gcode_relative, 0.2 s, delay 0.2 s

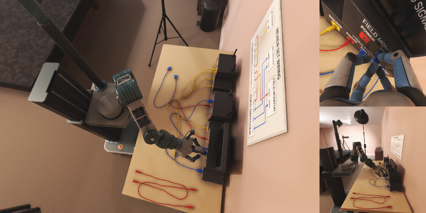R 618 -216 103, 73 -8 -68, -8 -100 4, 26, tips 0 -22 158, 31 0 158, 0 22 158, 8 0 143. Base. Camera 506 -336 1064, -13 36 -92, 99 11 -10

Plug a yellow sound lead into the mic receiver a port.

G91 G1 X-19.9 Y0.9 Z11.5 A4.1 B2.4 C-3.3 S25.5
